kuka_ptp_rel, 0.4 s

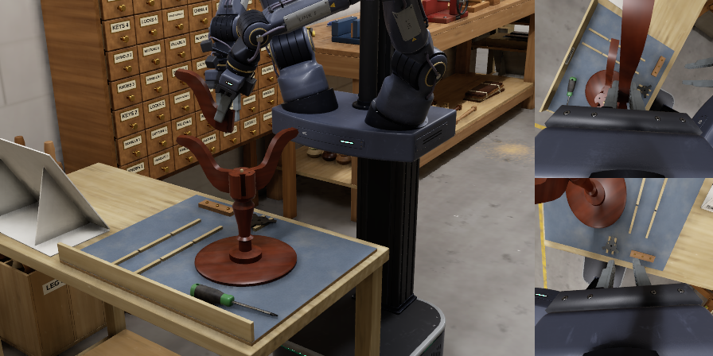R joints -32 16 -27 125 -14 34 -4, 381 -174 307, 16 10 -98, 34 -94 -4, 32. L joints -14 45 18 80 -15 51 -32, 529 -65 368, 9 -41 -91, -92 -38 8, 17. Torso joints 578. Base. Camera 1725 1027 848, -72 -58 -37, -62 79 -3

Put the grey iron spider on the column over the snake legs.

R: PTP_REL {A1 4.90, A2 19.76, A3 8.40, A4 1.40, A5 -9.20, A6 -15.16, A7 -20.94}
R: GRIP(28.7)
L: PTP_REL {A1 -11.96, A2 0.09, A3 -17.30, A4 -4.05, A5 -0.58, A6 6.09, A7 41.44}
L: GRIP(0.5)
